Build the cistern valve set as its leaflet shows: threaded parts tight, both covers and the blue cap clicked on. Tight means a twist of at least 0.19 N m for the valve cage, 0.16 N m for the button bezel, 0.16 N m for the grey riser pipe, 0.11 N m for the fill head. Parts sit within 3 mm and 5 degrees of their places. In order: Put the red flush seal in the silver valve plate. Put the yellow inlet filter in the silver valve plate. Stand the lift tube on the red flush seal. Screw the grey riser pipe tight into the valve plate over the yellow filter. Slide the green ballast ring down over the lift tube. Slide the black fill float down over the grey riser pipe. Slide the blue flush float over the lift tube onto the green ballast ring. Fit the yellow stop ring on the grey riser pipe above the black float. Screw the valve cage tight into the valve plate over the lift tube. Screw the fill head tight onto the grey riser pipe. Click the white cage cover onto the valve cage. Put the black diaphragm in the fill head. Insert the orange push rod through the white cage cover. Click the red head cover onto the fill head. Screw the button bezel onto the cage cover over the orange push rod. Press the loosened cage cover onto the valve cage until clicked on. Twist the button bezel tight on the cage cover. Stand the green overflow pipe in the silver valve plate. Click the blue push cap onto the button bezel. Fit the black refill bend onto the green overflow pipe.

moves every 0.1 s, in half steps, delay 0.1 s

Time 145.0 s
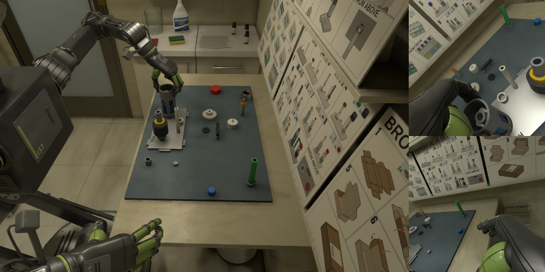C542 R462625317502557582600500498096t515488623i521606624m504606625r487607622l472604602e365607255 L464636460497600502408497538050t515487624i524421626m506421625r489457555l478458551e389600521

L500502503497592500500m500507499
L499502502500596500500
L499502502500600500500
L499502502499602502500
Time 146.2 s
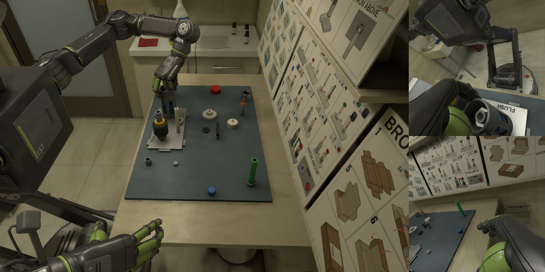C542 R462625317501557582600500498096t515488623i521606624m504606625r487607622l472604602e365607255 L464637460500600503574498567050t515487624i524421626m506421626r489457555l478458551e419592506

hold
L499502502500504500500t498489499m500506499
L499502502500526500500t499495500i500503500m500503500
L499502502500540500500t501500500i500499500m500499500e521492481
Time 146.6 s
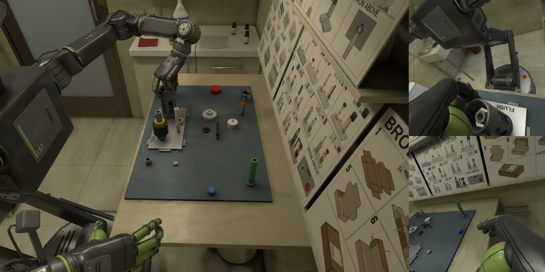C542 R462625317501557582600500498096t515488623i521606624m504606625r487607622l472604602e365607255 L464637460500600502577498564051t515487624i524421626m506421626r489457555l478458551e420592505

L499502502500496500500t501502500i500497500m500498500
L497500503500438500500t500504500i500495500m500495500
L496500505500410500500t500505500i500494500m500494500r500502502l500501502e441510545
L497498503498404499500t500503500i500496500r500501504l500501503
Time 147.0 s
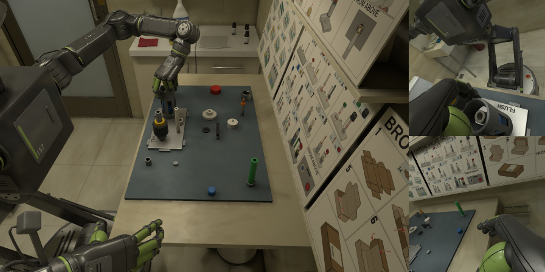C542 R462625317501557582600500498096t515488623i521606624m504606625r487607622l472604602e365607255 L464637460500600503557498582059t515491625i524416626m506417626r490457556l478458551e415593509

L497496500498402499500r500502507l501502506
L497496500498402499500l501501504
L497496500497404497500l500500503e420518536
L500498500497404497500r500500502l500500502
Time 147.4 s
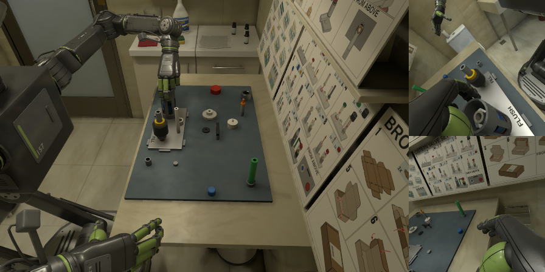C542 R462625317501557582600500498096t515488623i521606624m504606625r487607622l472604602e365607255 L464637460499600502487498599063t515492625i524414626m506414626r490459562l478460556e399597518

L500498500498402499500r500500502
L500498500500402500500
L500496500500406500500r500500502l501500501
L500498500500408500500
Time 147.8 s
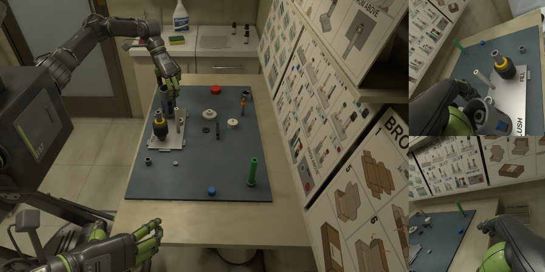C542 R462625317502557582600500498096t515488623i521606624m504606625r487607622l472604602e365607255 L464637460499600502424498566063t515492625i524414626m506414626r490459564l478460558e388602521

L500498500500406500500
L503498500501406498500r500501501l500501501e522474492
L503498500501406498500
L502498501500404500500e554442474
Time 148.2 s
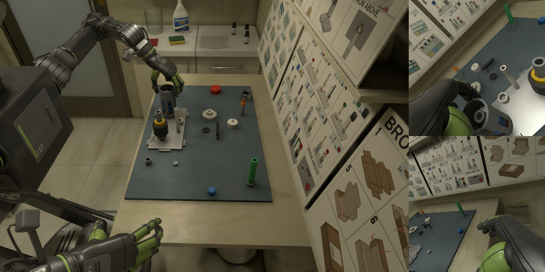C542 R462625317502557582600500498096t515488623i521606624m504606625r487607622l472604602e365607255 L464637460500600502400500501063t515492625i524414626m506414626r490460566l478461559e392597520

L502500501500402500500
L502500501500404500500
L502500501500434500500
L500498503502472501500
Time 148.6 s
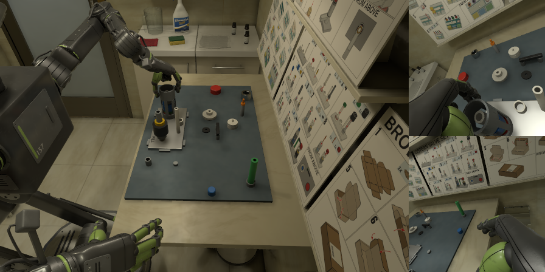C542 R462625317501557582600500498096t515488623i521606624m504606625r487607622l472604602e365607255 L465636460501600501419502441063t515492625i524414626m506414626r490460566l478461559e405586512

hold
hold
L499500502
hold
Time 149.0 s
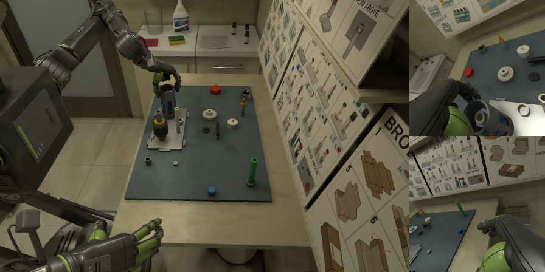C542 R462625317502557582600500498096t515488623i521606624m504606625r487607622l472604602e365607255 L464636460500600502421501439063t515492625i524414626m506414626r490460566l478461559e406585512

L500500500500492500500t500495500i500504500m500505500e506488492
L500500500500468500500e524474476
L498498499500446500500m500505500
L498498499500438500500t500501500i500505500m500506500
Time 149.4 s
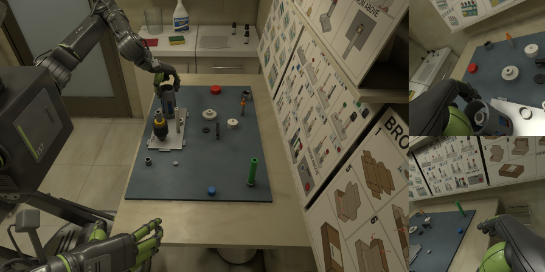C542 R462625317502557582600500498096t515488623i521606624m504606625r487607622l472604602e365607255 L464636460500600501436501423056t515489625i524418626m506419626r490460566l478461559e411581507

L500498500500440500500m500506500
L502500501500440500500i500505500m500501500e537472458
L499500502500464500500i500506500m500500499e516466467
L497500500500526500500i499506500
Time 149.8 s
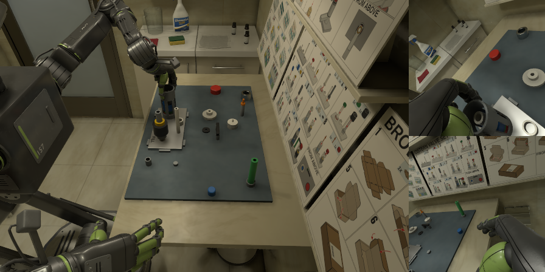C542 R462625317501557582600500498096t515488623i521606624m504606625r487607622l472604602e365607255 L465637460500600502470502405054t515490625i524422626m506420626r490460566l478461559e417575499

L497500500499578502500t500496500i499502499m500504499
L497498500500598500500t500491499i499504499m500506499r500499498l501500498
L497498500500602500500t501487499i499506499m500507499r500500497
L497498500500602500500t500489499i500507499l501499497
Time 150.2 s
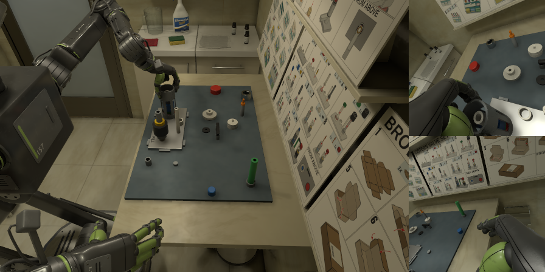C542 R462625317501557582600500498096t515488623i521606624m504606625r487607622l472604602e365607255 L465637460499600502419500442051t516488624i524422625m506422625r490460564l479461558e405584511

L497498500498602499500m500506499r500500497
L497498500500600497500t499490499r500500497l501499497
L497498500500596497500i499507499
L497498500498594499500r500500497l500500498
